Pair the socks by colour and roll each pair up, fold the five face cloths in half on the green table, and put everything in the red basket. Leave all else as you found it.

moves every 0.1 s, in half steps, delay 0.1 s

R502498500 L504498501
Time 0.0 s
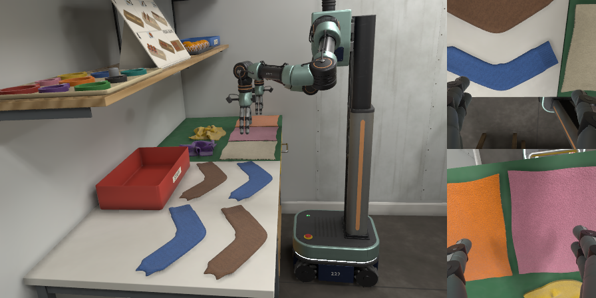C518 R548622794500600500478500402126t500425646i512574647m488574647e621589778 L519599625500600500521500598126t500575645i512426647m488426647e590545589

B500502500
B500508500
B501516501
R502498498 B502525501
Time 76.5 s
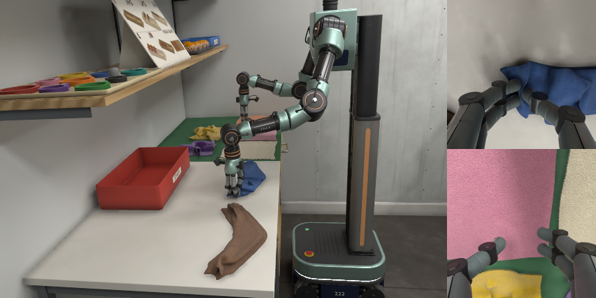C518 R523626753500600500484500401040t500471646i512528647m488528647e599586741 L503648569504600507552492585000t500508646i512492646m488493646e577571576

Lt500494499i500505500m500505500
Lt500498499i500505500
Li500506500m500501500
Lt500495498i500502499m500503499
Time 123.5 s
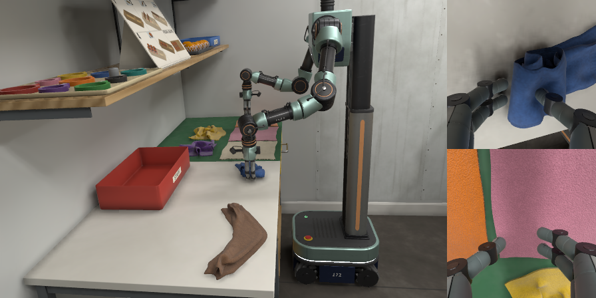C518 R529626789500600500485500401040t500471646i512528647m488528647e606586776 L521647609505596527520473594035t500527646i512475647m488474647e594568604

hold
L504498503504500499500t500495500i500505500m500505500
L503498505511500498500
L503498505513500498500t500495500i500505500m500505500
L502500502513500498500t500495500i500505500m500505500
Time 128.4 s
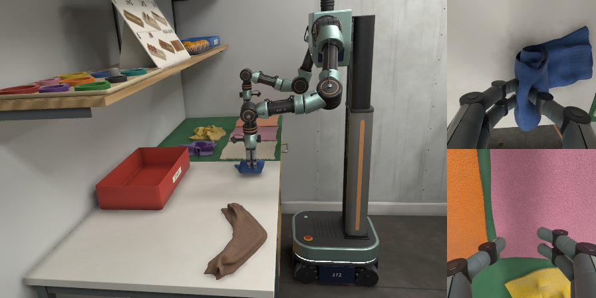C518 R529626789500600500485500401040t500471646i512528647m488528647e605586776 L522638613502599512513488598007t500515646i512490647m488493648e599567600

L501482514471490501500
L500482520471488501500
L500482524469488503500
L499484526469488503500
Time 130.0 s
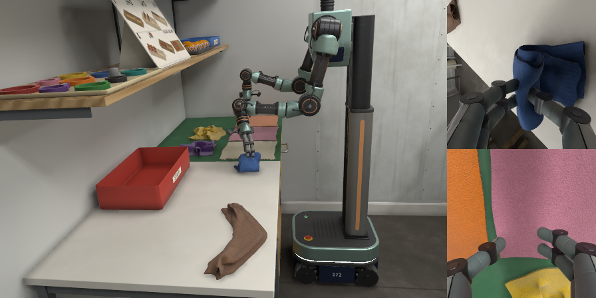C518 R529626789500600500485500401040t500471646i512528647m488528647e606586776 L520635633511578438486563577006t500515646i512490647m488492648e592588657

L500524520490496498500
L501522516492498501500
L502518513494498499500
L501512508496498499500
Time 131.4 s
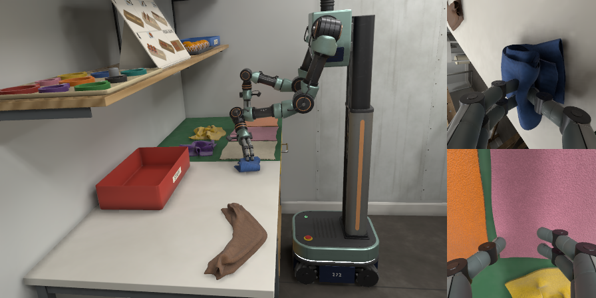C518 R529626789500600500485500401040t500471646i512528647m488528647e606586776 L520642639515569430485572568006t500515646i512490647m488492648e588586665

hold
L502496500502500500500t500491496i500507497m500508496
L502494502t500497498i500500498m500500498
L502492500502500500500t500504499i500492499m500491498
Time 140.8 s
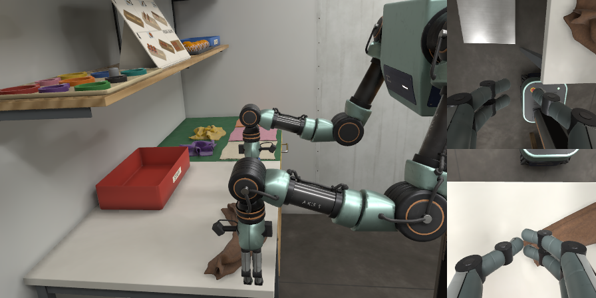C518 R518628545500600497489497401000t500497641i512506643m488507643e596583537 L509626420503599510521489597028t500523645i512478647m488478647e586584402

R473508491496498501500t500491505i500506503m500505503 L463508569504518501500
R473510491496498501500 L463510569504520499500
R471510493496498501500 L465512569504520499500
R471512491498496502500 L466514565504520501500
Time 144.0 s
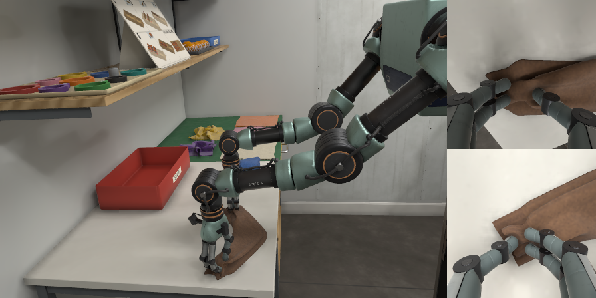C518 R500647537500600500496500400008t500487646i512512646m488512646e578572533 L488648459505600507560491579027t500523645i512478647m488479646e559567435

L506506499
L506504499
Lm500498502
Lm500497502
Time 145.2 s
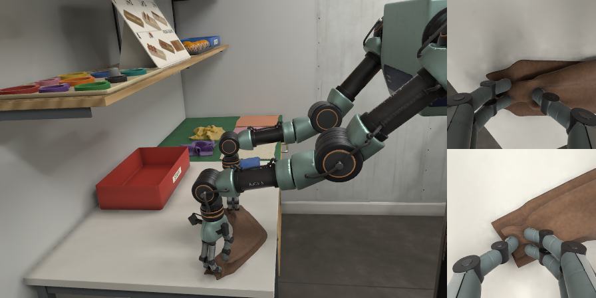C518 R499648537500600500496500400007t500487645i512512647m488512647e577571533 L488648459505600507560492579023t500521646i512480646m488481646e559566435

R505502507500504500500 L506502501t500495500i500504500m500504500
R506502509t500499501 L506504501500498498500t500495500i500504500m500504500
R506502509500504498500 L506502501500498500500t500495500i500504500
R506502509500504498500 L508502501500496500500t500494500i500504500m500503501
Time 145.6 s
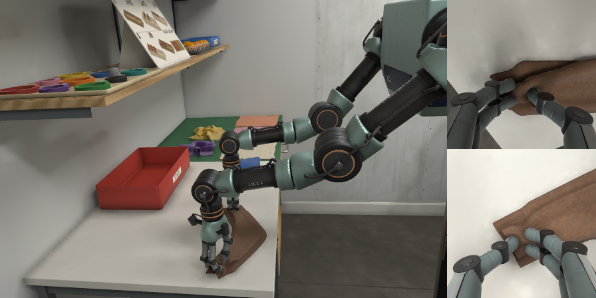C518 R500648538500600500494500400008t500487645i512513647m488512647e578572533 L488648459505600507559492580013t500516646i512484646m488486646e559566436

R506502509500504500500t500498500 L508502503t500494500i500504500m500503501
R506504509500504500500 Lt500494499i500505500
R506504509500504500500 L506504501500498498500t500493499i500505500m500504500
R504502511500504498500 L506504501500496498500t500493499i500505500m500505500
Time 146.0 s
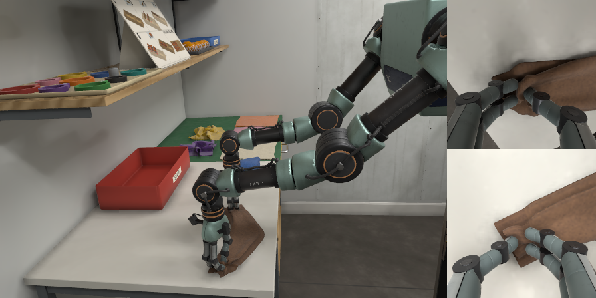C518 R500648540500600500491500400009t500487645i512513647m488513647e578572534 L489648459505600507558492581006t500511646i512488647m488488646e560567436

R506502511500504498500i500499500m500499500 L506502501t500498499i500506500
R506504511500504500500 L506502501502498500500i500506499m500505500
R506504511500504500500 L506504501502498500500i500507499m500505500
R506502511500504500500 L506504501500496500500t500498499i500507499m500505500
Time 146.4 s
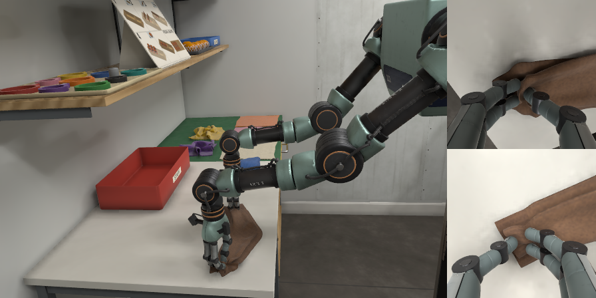C518 R500648542500600499488499401009t500486645i512512647m488513647e578572535 L489648460505600507556491582003t500511646i512492647m488491647e560567436

R506502511500504498500 L506502503i500507499m500506500
R504504511500504498500t500500501m500498499 Lt500497499i500507499m500506500
R504502511500504500500i500499499 L506504503500498498500t500494498i500505498m500503499
R506502509502504500500 Lt500488495i500508496m500506496
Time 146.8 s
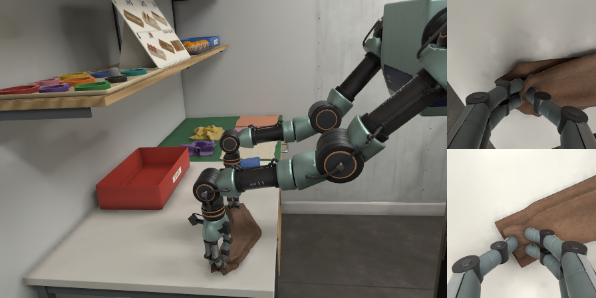C518 R501648543500600499485499401009t500487646i512512647m488513647e578572536 L489648460505600507555491583001t500513647i512495648m488495647e560567436

R506504509502504500500 L508502501500496500500t500483493i500512494m500509495
R505502509500504498500 Lt500483492i500512494m500510495
R505502509
R505502507m500498500 L504502501
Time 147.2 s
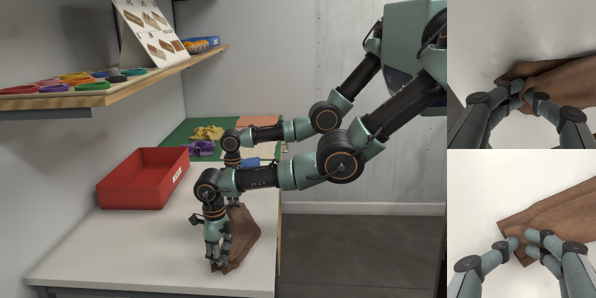C518 R501648545500600499483499402007t500488646i512512646m488512646e579572537 L489648461505600507553491584000t500511646i512496647m488496646e560567436

Rt500498500
hold
Ri500500501 L504502499
hold
R506500503 L504500499500498500500
R506494503500502500500 L504498499500494500500
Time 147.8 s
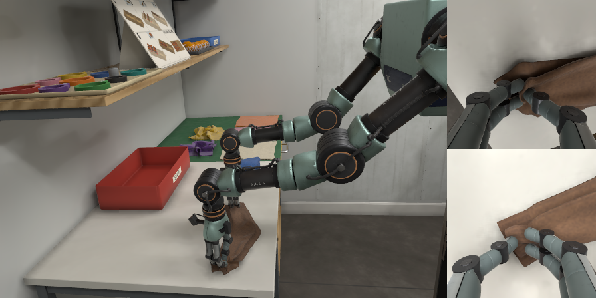C518 R501648545500600499482499402009t500487645i512512647m488512647e578572537 L489648461505600507553491584000t500511646i512496647m488496646e560567436

R505482505498502502500 L504494499502490498500
R505462505496500501500 L504486499502488498500
R517452505498498502500t500501500m500500499 L504482499502488500500
R536452504m500501500 L504484501504494501500
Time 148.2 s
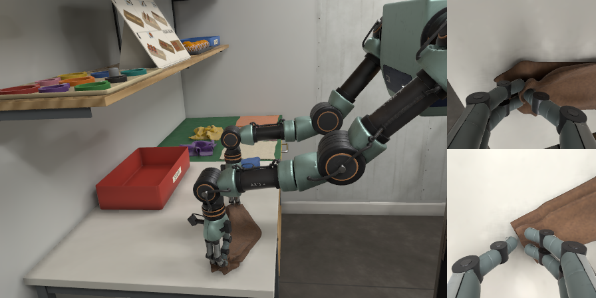C518 R502644546500600498482498402009t500486646i512512647m488511646e580574538 L489647461506599509547490588000t500511646i512496647m488496646e561568436

R554456506502496500500 L504486499504498499500
R560460507 L502488498
R562466507502498498500 L502490500502500498500
R562468507502498498500 L502492500
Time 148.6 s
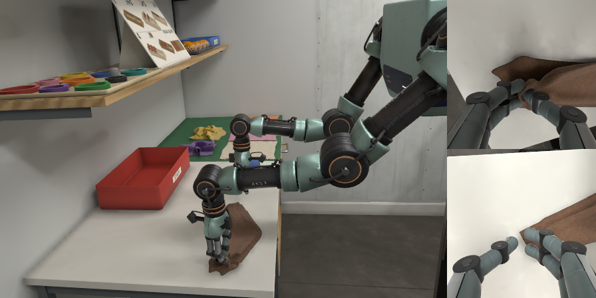C518 R511635547499600498484498401008t500487645i512512647m488511646e591580538 L490644461506599511544488589000t500510646i512496647m488496646e562569435

R560470507502498498500 L502492498
R554472508502498498500 L502492498
R542478505 L502494498502500500500
R528486503 L502496500
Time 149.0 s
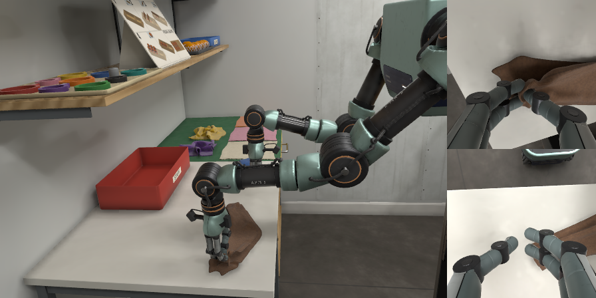C518 R523628549499600500485500401008t500487645i512512647m488511646e601585538 L490643461506599512544487589000t500510646i512496647m488496646e562569435

R516492501
hold
hold
L502496498
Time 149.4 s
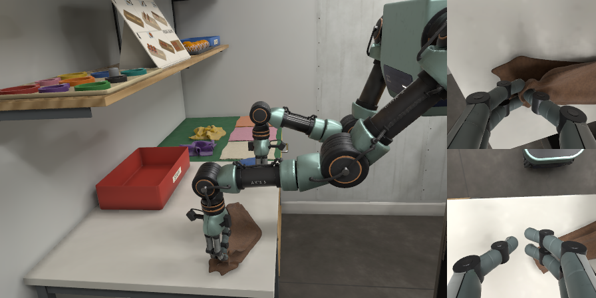C518 R527627549500600500485500401008t500487645i512512647m488511646e604586539 L490642461506599513544486589000t500510646i512496647m488496646e562569435

hold
hold
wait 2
R500500498 L504500499
hold
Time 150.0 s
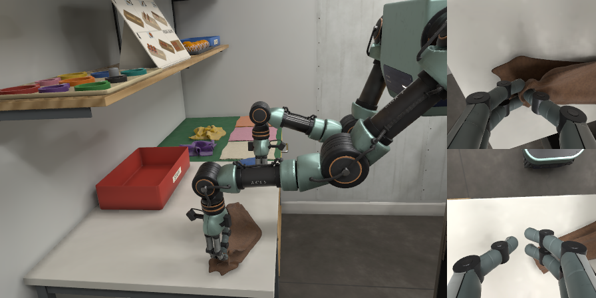C518 R527627549500600500485500401008t500487645i512512647m488511646e604586539 L490642461506599513544486589000t500510646i512496647m488496646e562570435

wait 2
L502498498
L503498496
hold
L503498494 B501498500
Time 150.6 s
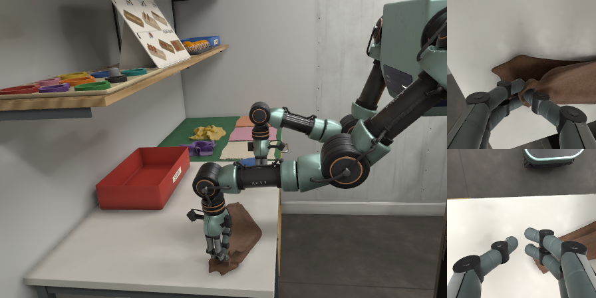C518 R527627549500600500485500401008t500487645i512512647m488511646e604586538 L490643461506599513544486589000t500510646i512496647m488496646e563570435

L503496492 B501497500
L503498492 B502496500
L505498493 B502496500
L506498491 B502496500
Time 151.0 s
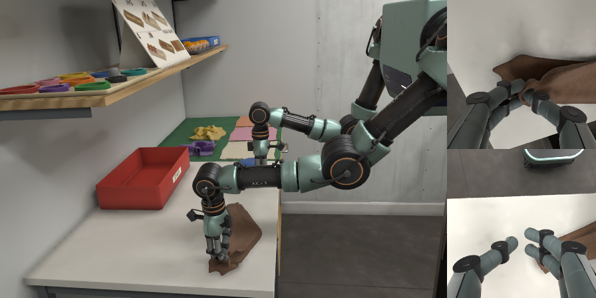C518 R526627550500600500485500401008t500487645i512512647m488511646e604586539 L490643460506599513544486588000t500510646i512496647m488496646e563570435

L506498489 B502495500
L506498487 B502494500
L507498485 B503494500
L507498485 B503494499
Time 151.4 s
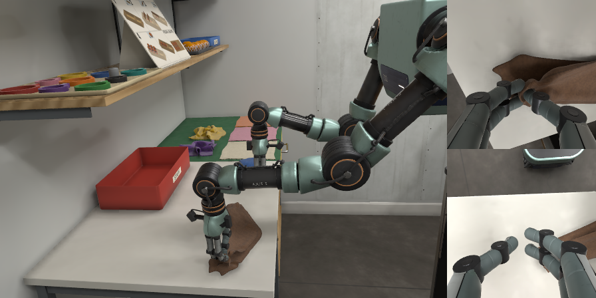C518 R526627552500600500485500401008t500487645i512512647m488511646e603586542 L490643460506599513544486589000t500510646i512496647m488496646e563572436

L505498485 B503493499
L507498483 B503492500
L508496479 B504491500
L508498479 B504491500
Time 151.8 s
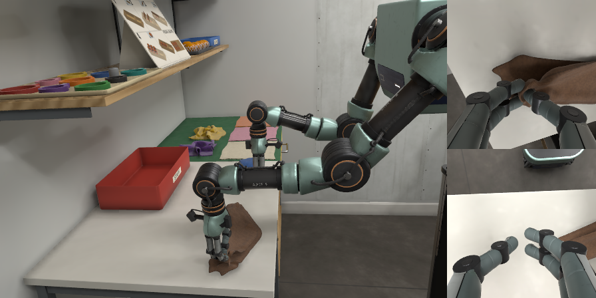C518 R525627556500600500485500401008t500487645i512512647m488511646e602586545 L490643460506599513544486588000t500510646i512496647m488496646e564573437

L508498479 B505490500
L508498479 B505490500
L508498477 B505489499
L509498475 B504489499
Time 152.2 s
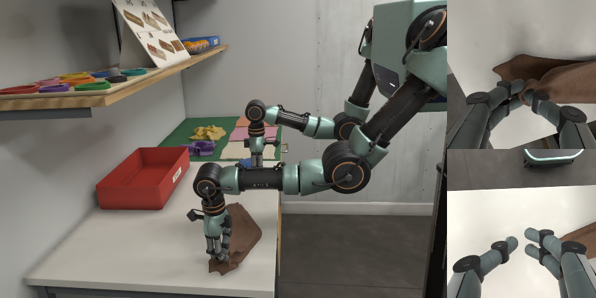C518 R524627560500600500485500401008t500487645i512512647m488511646e601586549 L490643460506599513545486588000t500510646i512496647m488496646e564575439

L510498475 B505489500
L511498473 B505488500
L509498471 B506487499
L509498473 B506487499
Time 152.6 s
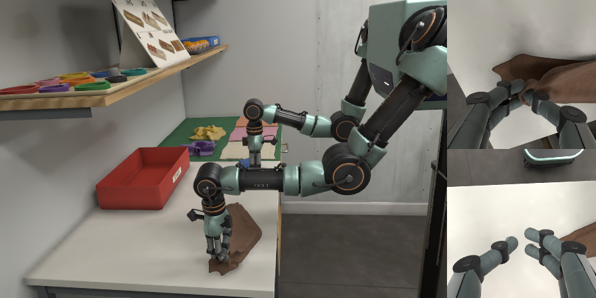C518 R522627565500600500485500401008t500487645i512512647m488511646e599586554 L490642460506599513545486588000t500510646i512496647m488496646e565577441

L511498472 B506487500
L512498470 B506486500
L512498470 B506486499
L512498470 B506486499
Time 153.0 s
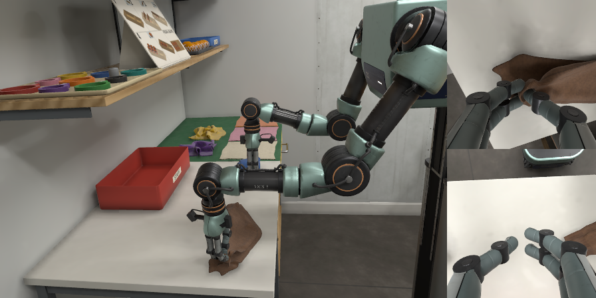C518 R521627571500600500485500401008t500487645i512512647m488511646e598586560 L490642460506599513545486588000t500510646i512496647m488496646e565579443

L512498468 B507485500
L510498467 B507485500
L510500465 B507484499
R502498500 L510498465 B507484499
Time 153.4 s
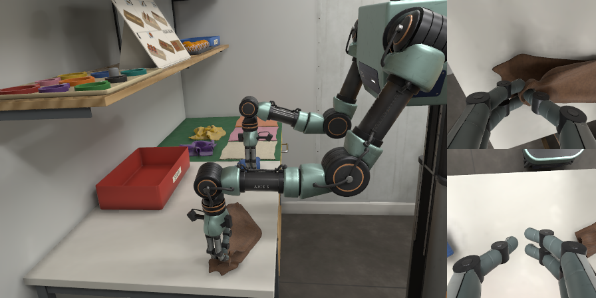C518 R519627578500600500485500401008t500487645i512512647m488511646e596586567 L490642460506599513545486588000t500510646i512496647m488496646e566580444

L512496468500498500500 B507485500
L512498468 B507485500
L513500464 B507484499
L512498466 B507484499
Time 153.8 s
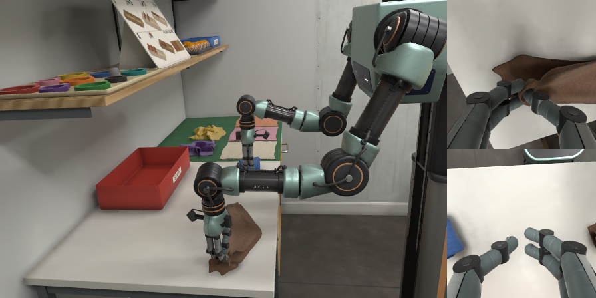C518 R517627585500600500485500401008t500487645i512512647m488511646e594586574 L490643460506599513544486589000t500510646i512496647m488496646e566581446

L513498464 B507483500
L512498466 B507483500
L513498464 B507483499
L512496466 B508484499
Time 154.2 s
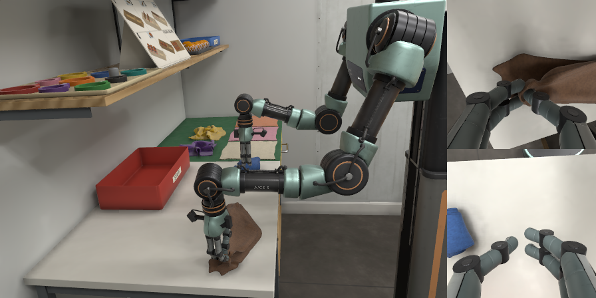C518 R515627593500600500484500401008t500487645i512512647m488511646e592586581 L490643460506599513544486588000t500510646i512496647m488496646e566582447

L513498464 B508483499
L511498463 B507483500
L512498466 B507484500
L515498464 B507484499
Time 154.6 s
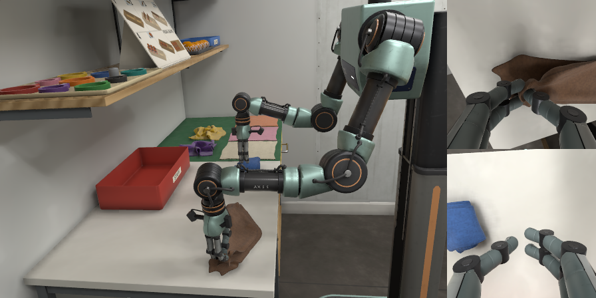C518 R513627600500600500484500401008t500487645i512512647m488511646e590586589 L490643460506599513545486588000t500510646i512496647m488496646e566581449

L513498464 B507484499
L510498465 B507483500
L512498466 B508483500
L512498468 B507484499
